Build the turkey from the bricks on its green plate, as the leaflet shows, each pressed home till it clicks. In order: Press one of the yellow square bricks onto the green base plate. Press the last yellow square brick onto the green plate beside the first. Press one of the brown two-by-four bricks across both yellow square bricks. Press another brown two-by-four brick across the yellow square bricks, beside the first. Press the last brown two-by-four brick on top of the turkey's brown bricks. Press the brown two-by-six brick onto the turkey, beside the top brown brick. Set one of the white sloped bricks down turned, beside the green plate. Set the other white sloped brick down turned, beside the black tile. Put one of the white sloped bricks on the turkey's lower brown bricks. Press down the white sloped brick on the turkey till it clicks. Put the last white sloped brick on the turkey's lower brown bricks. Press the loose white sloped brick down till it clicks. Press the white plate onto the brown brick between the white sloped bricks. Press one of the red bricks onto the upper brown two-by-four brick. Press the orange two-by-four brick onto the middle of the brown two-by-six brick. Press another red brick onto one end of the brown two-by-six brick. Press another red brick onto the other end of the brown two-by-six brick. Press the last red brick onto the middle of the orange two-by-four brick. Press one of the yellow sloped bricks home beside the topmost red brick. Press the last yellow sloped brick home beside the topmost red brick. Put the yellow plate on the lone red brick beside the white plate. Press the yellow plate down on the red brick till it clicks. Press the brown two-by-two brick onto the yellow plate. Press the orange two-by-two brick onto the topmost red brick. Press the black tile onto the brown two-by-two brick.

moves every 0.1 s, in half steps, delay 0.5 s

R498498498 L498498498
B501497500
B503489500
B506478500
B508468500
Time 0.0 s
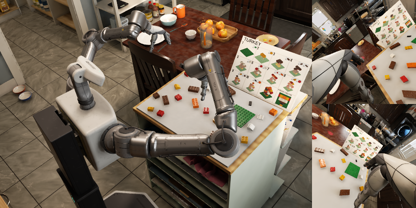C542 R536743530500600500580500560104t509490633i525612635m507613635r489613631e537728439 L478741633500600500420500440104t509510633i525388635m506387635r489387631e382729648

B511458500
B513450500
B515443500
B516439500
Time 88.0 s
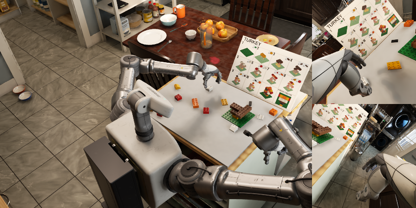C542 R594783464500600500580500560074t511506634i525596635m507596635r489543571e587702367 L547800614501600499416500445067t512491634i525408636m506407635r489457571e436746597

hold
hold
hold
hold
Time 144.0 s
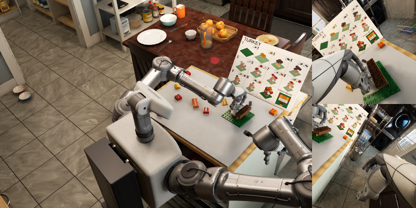C542 R594783464500600500580500560074t511506634i525596635m507596635r489543571e587703367 L577801562501600502425502434014t516471622i519430623m507452568r489453561e478747588

L459468512i499499500m500500507r500501505
L467490512r500502504
L480502506m500501504r500501503
L491504502500500502500m500500502
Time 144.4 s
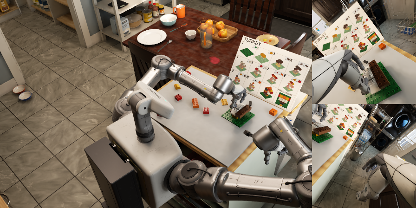C542 R594783464500600500580500560074t511506634i525596635m507596635r489543571e586703367 L575795563501600502425502434017t516473622i519427623m507452569r489454562e476744589

Lr500500501
hold
hold
hold
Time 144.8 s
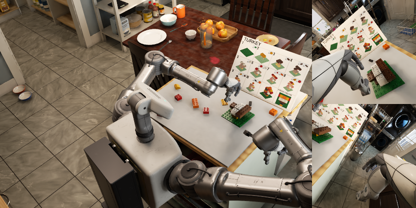C542 R594783464500600500580500560074t511506634i525596635m507596635r489543571e586703367 L568787565501600501425501434019t516474622i517424623m507453578r489456569e469739592

Lt499503503i500496505m500500505
Lt497512510i502484511m499498522
Lt495525512i505472512m498477545
Lt495529507i505474506m500443547
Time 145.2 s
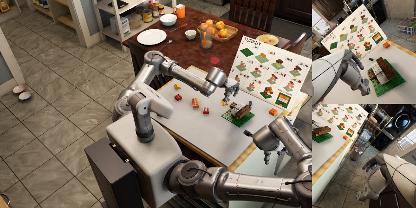C542 R594783464500600500580500560074t511506634i525596635m507596635r489543571e587703367 L567788565500600501425500434019t516474622i517424623m507453580r489456571e469739592

Lt496523500i506483500m501440529
Lt498512498i504492498
Lm501484500
hold
Lt500501500i501499500
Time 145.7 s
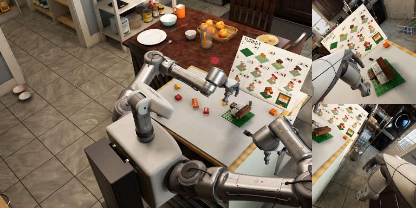C542 R594783464500600500580500560074t511506634i525596635m507596635r489543571e587703367 L567788565500600501425500434043t513487633i519406635m506449606r489456571e469739592

hold
L496496499t501495501i500505501m500502500
L492486500500504500500t501491501i500509501m500506500
L485480505500510500500t502489500i500511500m500509500e480484508
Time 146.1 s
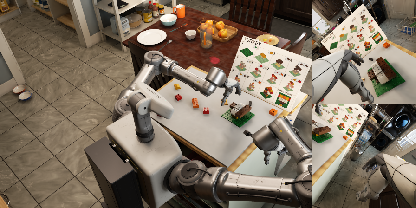C542 R594783464500600500580500560074t511506634i525596635m507596635r489543571e587703367 L567788565500600501425500434104t509509633i525388635m507390635r489456571e469739592

L467486512498524500500t502490500i500510500m500510500e453482513
L448498516498540500500t502490500i500510500m500510500
L428518522500552500500t501495500i500505500m500510500
L417536526498560500500t501496500i500504500m500505500
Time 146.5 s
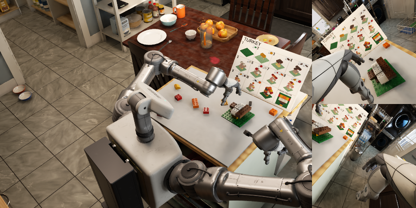C542 R594783464500600500580500560074t511506634i525596635m507596635r489543571e587703367 L567788565500600501425500434101t509507634i525391635m507389635r489456571e469739592

L413556527498564500500t500499500i500500499m500501500
L417570526498564500500t500493500i500504500m500502500r500500499
L428568522498556500500t500499500i500501500m500502500r500500501
L442556517498544500500t500495500i500503501m500503500r501500500
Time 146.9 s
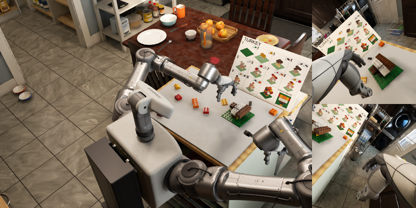C542 R594783464500600500580500560074t511506634i525596635m507596635r489543571e587702367 L559786568500600501412500452075t511494634i526405636m507402635r489456571e458736595

L463538511498528500500t500502500i500499500m500501500r500500501
L480518506498514500500
hold
hold
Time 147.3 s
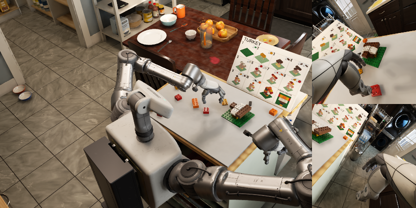C542 R593783464500600500580500560074t511506634i525596635m507596635r489543571e587702367 L541799573500600501400500497066t512489634i526408635m507406635r489456571e434737597

L498500498
hold
hold
L498498498
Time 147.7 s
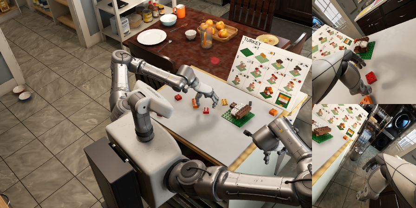C542 R594783464500600500580500560074t511506634i525596635m507596635r489543571e587702367 L535806576500600500401500515066t512490634i526408635m507408635r489456572e425736597

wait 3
L498500498i500501500
L500510498t501496500i500504500m500504500
L500520498502502500500t501493500i500507500m500507500
L500526498t502490500i500510500m500510500
L498526498t502489500i500511500m500511500
L498520498t502490500i500511500m500511500
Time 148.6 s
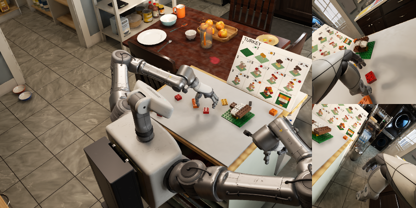C542 R594783464500600500580500560074t511506634i525596635m507596635r489543571e587702367 L535806576500600500401500515067t512490634i526407635m507408635r489456572e425736597

L498514500t501491500i500511500m500511500
L498506500t501491500i500511500m500511500
L498500500500500500500t501492500i500505500m500505500
Lt500497499m500502499
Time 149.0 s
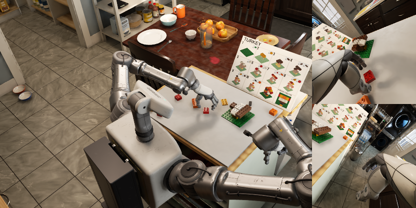C542 R594783464500600500580500560074t511506634i525596635m507596635r489543571e587702367 L535809575500600500401500516057t513486634i526413635m507413635r489456572e426739597

Lt501485496i499507498m500507497r500500497
Lt502474491i498513495m499513494
Lt503471490i498515495m499514494r500500497
Lt503470490i498516495m499516494r500500497
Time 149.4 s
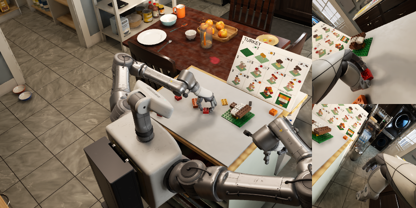C542 R594783464500600500580500560074t511506634i525596635m507596635r489543571e587702367 L535813575500600500401500516029t515473634i526428636m507428636r489456572e426741597

Lt503470490r500500497
Lt503470489r500500497
Lt503470489r500499497
L498496498t503470490r500499497
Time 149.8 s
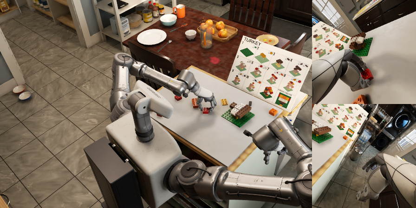C542 R594783464500600500580500560074t511506634i525596635m507596635r489543571e587702367 L535813575500600500401500516027t515472634i526429636m507429635r489456570e426741597

L502484498500498500500t503471490r500499497
Re499500504 L511466496500492500500t503471490m500515494r500499497e512484500
L534440493500474500500t502472490i498514495m500514494e532482502
L562418488500456500500t502473491i498514496r500499498e558492504
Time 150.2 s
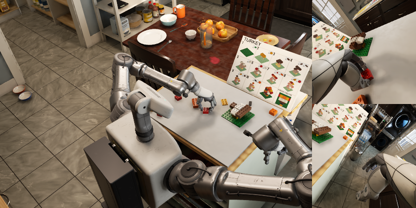C542 R594783464500600500580500560074t511506634i525596635m507596635r489543571e587702367 L535813575500600500401500516026t515472634i526430635m507430635r489456566e426741597

L588412481500440500500t502474491r500499499e593502505
L602422478500430500500t502474491i498513496e625506497
L606448479502426500500t502475492m499513495e648512487
L598478479502430500500t502475492e646516474
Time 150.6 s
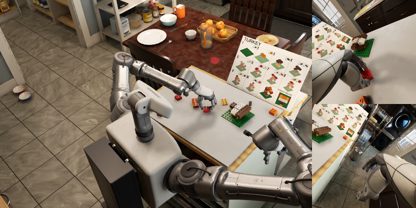C542 R594783464500600500580500560074t511506634i525596635m507596635r489543571e587702367 L536811575500600500401500514026t515471634i526430635m507430635r489455562e427739597

L573504484502448498500t502475492
L545522489504468499500t502475492
L517524495502484498500t502474492
L502520498t502474492
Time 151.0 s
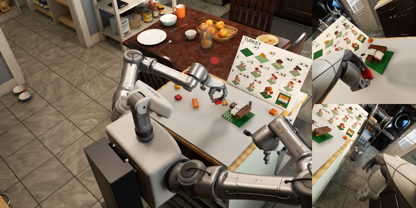C542 R594783464500600500580500560074t511506634i525596635m507596635r489543571e587702367 L553793572499600499404499472026t515472634i526430635m508430635r489454560e445738597

Lt503474492
Lt503474492
Lt503474492
Lt503474492
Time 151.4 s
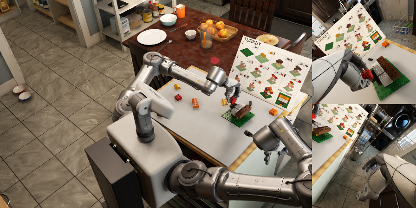C542 R594783464500600500580500560074t511506634i525596635m507596635r489543571e586702367 L570793569499600499422499437026t515472634i526430635m508430635r489454560e468742592

Lt503474492
Lt503474492
Lt503474492
Lt503474492
Lt503474492
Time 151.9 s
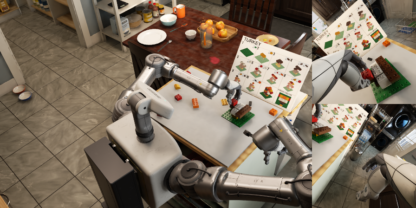C542 R594783464500600500580500560074t511506634i525596635m507596635r489543571e586702367 L571796569500600499424500435026t515472634i526430635m508430635r489454560e469744592

Lt503474492
L498500500t503474492
L500500498502496500500t503474492
L502502498504494501500t503474492
L503500496t503474492
Lt503474492
L498500498500498500500t503474492m498513495
L496502499t503474492
L496502499500500500500t503474492
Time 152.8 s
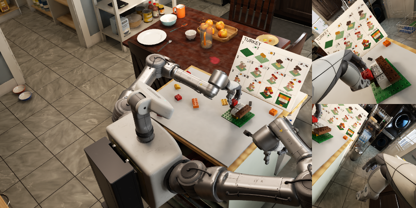C542 R594783464500600500580500560074t511506634i525596635m507596635r489543571e586702367 L571796569500600500425500434026t515472634i526430635m508430635r489454560e470744592

L498502500t504474491
Lt504473491
Lt504473491
Lt504471490i498514495m500514494
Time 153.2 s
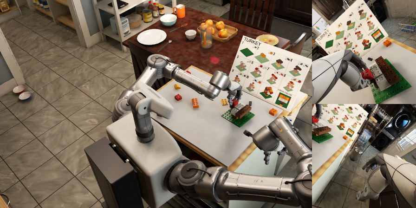C542 R594783464500600500580500560074t511506634i525596635m507596635r489543571e586702367 L572796569499600501426500433026t515472634i526430635m507430635r489454560e472744591

Lt504471490
Lt504471490
Lt504470490m499515494
Lt504470490i497514496
Lt504470490
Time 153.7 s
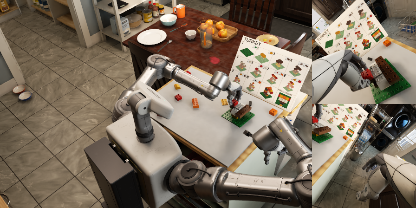C542 R594783464500600500580500560074t511506634i525596635m507596635r489543571e586702367 L571797569499600501426500433026t515472634i526430635m506430635r489454560e472745591

Lt504471490
L498502500t504471490m499514494
L498506500t504472490
L498508500t504472491
L498510500t504472491
L498510498t504471491
L498512498t504471491
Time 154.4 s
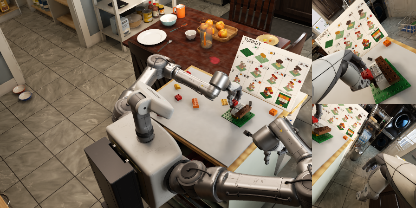C542 R594783464500600500580500560074t511506634i525596635m507596635r489543571e586702367 L572797569499600501426500433026t515472634i525430635m507430635r489454560e472745591

L498514498t503471491
L498514498t503471490
L498512498t503471490
Lt503470490
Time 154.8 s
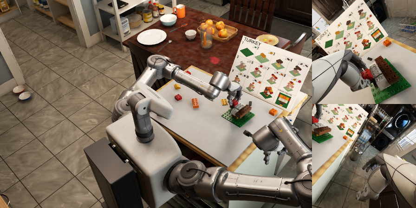C542 R594783464500600500580500560074t511506634i525596635m507596635r489543571e586702367 L572797569500600501426501433026t515472634i525430635m506430635r489454560e472745591

Lt504469489
Lt503469489i498515495m500514494
Lt503469489
Lt503469489
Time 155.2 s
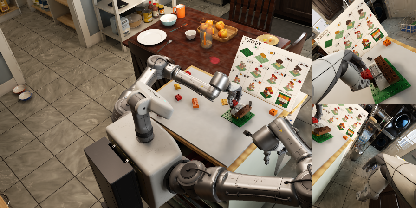C542 R594783464500600500580500560074t511506634i525596635m507596635r489543571e586702367 L572798569500600501426501433026t515472634i525430635m506430635r489454560e472746591

Lt503469489
Lt503469489
L498512498t503470489
Lt503470489
L498514498t503470490
L501516496t503469490
L501516496t503469490
Lt503469490m499514495
Lt503469490
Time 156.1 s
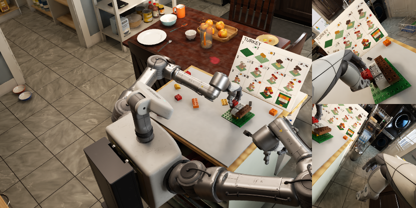C542 R593783464500600500580500560074t511506634i525596635m507596635r489543571e586702367 L572798569500600501426501433026t515472634i525430635m507430635r489454560e472746591

Lt503469489m499515494
Lt503469489
Lt503469489
Lt503469489
Lt503469489
Lt503469489
Lt502476493i499511497m499511496
L498510498t501492498i500504499m500504499
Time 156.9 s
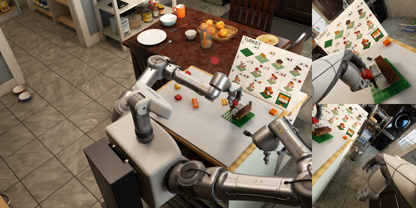C542 R593783464500600500580500560074t511506634i525596635m507596635r489543571e586702367 L572798569500600501426501433026t515472634i525431635m507430635r489454560e472746591

L498506500t500501500i500499500m501500500
L498502500m500499500
L496498499i500499500
L496488499t500499500i500499500m500499500
L496478499t500502500i500497500m500497500
L494462499t499505500i500493500m500492500r500501503
L489450502500496500500t499508500i500490500m500490500r500501506
L473458513500486500500t498509500i500488500m500489500r500501507e491470506
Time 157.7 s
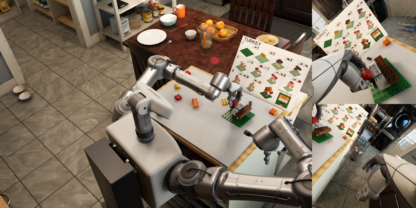C542 R594783464500600500580500560074t511506634i525596635m507596635r489543571e586702367 L572798569499600501426500433030t514475634i525429635m507429635r489454560e472746591

L450478525500476500500t498510500i500488500m500489500r500501506
L423496536500462500500t498510500i500489500m500489500r500501505
L403508546500452500500t498510500i500489500m500489500r500501503
L394524550500446500500t498510500i500489500m500489500r500501502
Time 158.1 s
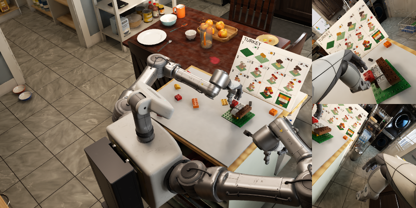C542 R594783464500600500580500560074t511506634i525596635m507596635r489543571e586702367 L571793569499600501426500433038t514478634i525424635m507423635r489454562e472744591

L392538552500444502500t498511500i500489500m500489500e438514512
Re505504505 L392552552500444502500t498511500i500491500m500489500e439516510
L394558550500446502500t499508500i500493500m500491500e441518508
L406556542500452502500i500495500
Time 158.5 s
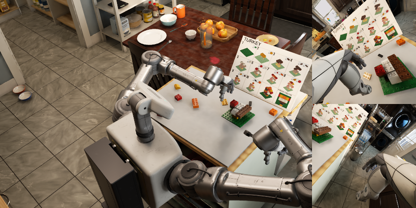C542 R594783464500600500580500560074t511506634i525596635m507596635r489543571e586702367 L559789574500600501443501418065t512490634i525409635m507409635r489456570e465740593

L424540534500462502500
L449526522500476502500
L473514511500486502500
L491504502
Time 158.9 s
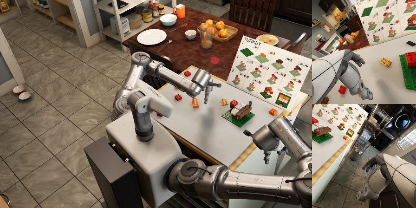C542 R593783464500600500580500560074t511506634i525596635m507596635r489543571e587701367 L536798586500600500480500402093t510504634i525395635m507395635r489457571e451742597

hold
L498500500
hold
hold
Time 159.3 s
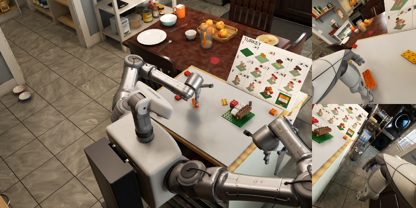C542 R593783464500600500580500560074t511506634i525596635m507596635r489543571e586703367 L522805592500600500504500400099t509507634i525391635m507391635r489457571e440746597

hold
hold
hold
hold
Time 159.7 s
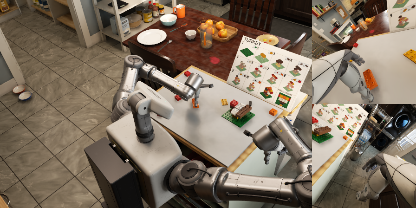C542 R594783464500600500580500560074t511506634i525596635m507596635r489543571e586703367 L522806592500600500506500400099t509507634i525391635m507391635r489457571e440746597

L500498498
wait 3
L498510498502500498500t500498500i500504500m500503500
L500520498502502498500t501494500i500507500m500507500
L500526498t501491500i500509500m500510500
L498524500t502490500i500510500m500511500
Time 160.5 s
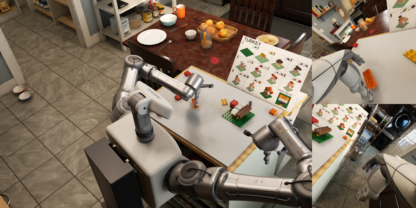C542 R594783464500600500580500560074t511506634i525596635m507596635r489543571e586703367 L522806592499600500506500400099t509507634i525391635m507391635r489457571e440746597

L498518500t502491500i500510500m500511500
L498512498t502491500i500510500m500511500
L498506498t502490500i500510500m500511500
Lt502490500i500505500m500505500
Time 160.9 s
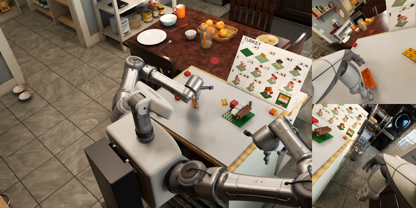C542 R594783464500600500580500560074t511506634i525596635m507596635r489543571e586703367 L522809592500600500505500400089t510502634i525397636m507396635r489457571e440748597

Lt500502500i501500500m499500500
Lt500490500i500505500m500505499r500500499
Lt501478497i499511499m500512497r500500497
Lt502468494i498516498m500516496
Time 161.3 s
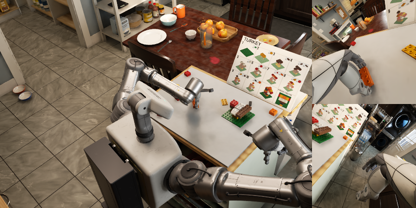C542 R594783464500600500580500560074t511506634i525596635m507596635r489543571e586703367 L522813592500600500505500400064t512490634i525410636m507410635r489457571e441750597

Lt502469494r500500497
Lt502467493i499518497m499518496r500500497
Lt502468493r500500497
Lt502468493r500499497
Lt502469494i498516498m499517496r500499497
L498490498t502470495i498515498m499515497r500499497
L503480496500502500500t502472495i498514498r500499497
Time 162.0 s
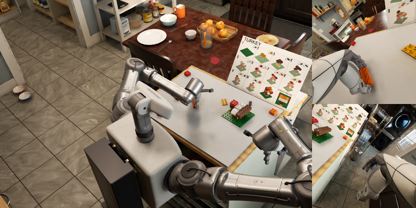C542 R594783464500600500580500560074t511506634i525596635m507596635r489543571e586703367 L523813592500600500505500400058t512487634i525413636m507413635r489457568e441750597

L517460487500508500500t502473496i499513498m500514497
L538442475500516500500t501475496m500513497r500499499e531474500
L566430456500528500500t501476496i499512498r500498499e556468497
L589428443500538500500t501476497i499512499e573474492
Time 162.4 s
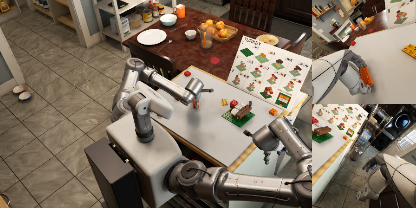C542 R594783464500600500580500560074t511506634i525596635m507596635r489543571e586703367 L523813592500600500505500400058t512488634i526414635m507414635r489456564e441750597

L603428435500544498500t501476497e582472488
L606432432498546498500t502473496i499513498
L606450432498546498500t502471495m499514497
L606468432498546498500t502471495
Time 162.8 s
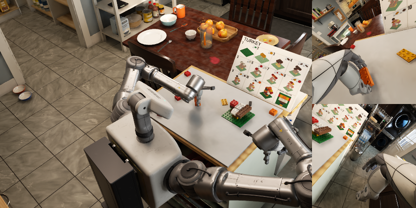C542 R594783464500600500580500560074t511506634i525596635m507596635r489543571e587703367 L525807590500600500501500400058t512488634i526414635m507414635r489455561e444747597

L606488432501546496500t502471495e581500472
L605502434501546496500t502471495i499513498
L593516441499542496500t502471495
L575526452499534496500t502472496
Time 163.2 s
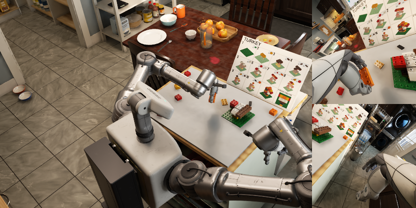C542 R594783464500600500580500560074t511506634i525596635m507596635r489543571e587703367 L545792578500600501472501404058t512488634i526414636m507414635r489453560e460741595

L547534469499522496500t502472496
L522532484499512496500t502472496
L505524497t502472496
L498512502t502472496m500513497
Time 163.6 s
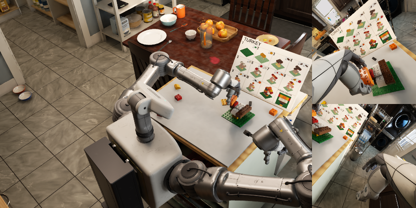C542 R594783464500600500580500560074t511506634i525596635m507596635r489543571e587703367 L572787562500600500438500422058t512488634i526414635m507414635r489453560e478740588

L496506501t502472496
Lt502472496
Lt502472496
Lt502472496
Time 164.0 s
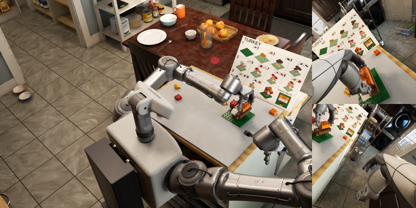C542 R594783464500600500580500560074t511506634i525596635m507596635r489543571e587703367 L584794554501600500424501434058t512488634i526414635m507414635r489453560e486745584

Lt502472496
Lt502472496
Lt502471496
Lt502471496
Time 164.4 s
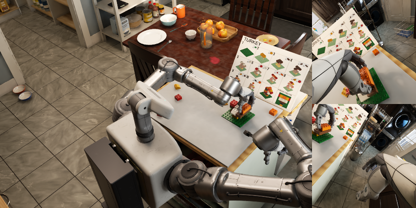C542 R594783464500600500580500560074t511506634i525596635m507596635r489543571e586703367 L584796554502600499424501435058t512488634i526414635m508414635r489453560e486746584

Lt502471496
Lt502471495i498513498m499514497
Lt502470495
Lt502470494i498514498
Lt502469494m499515496
L496498501t502469494
Lt502470495
Lt502471495
Lt502472496m500514497
Lt502473496i499513499m500513497
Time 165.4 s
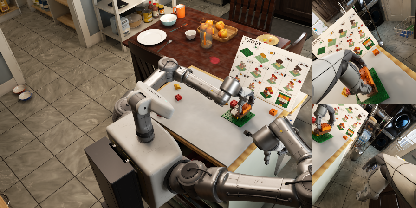C542 R594783464500600500580500560074t511506634i525596635m507596635r489543571e587703367 L584796554502600499424501435058t512488634i525414635m507414635r489453560e486746584

L498498502502500502500t502473496
L497500504505500505500t502474496
L495500503t502474496
Lt501474496i499512498e500492500
L496500501t501474496
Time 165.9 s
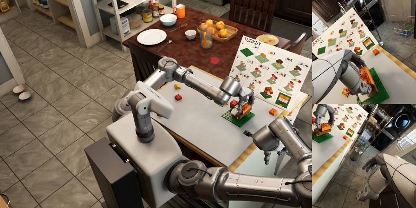C542 R594783464500600500580500560074t511506634i525596635m507596635r489543571e587703367 L584796554502600499424501435058t512488634i525414635m507414635r489453560e485746584

Lt501473496i499513498
L496502501t502473496
L498502502t502473496
Lt502473496
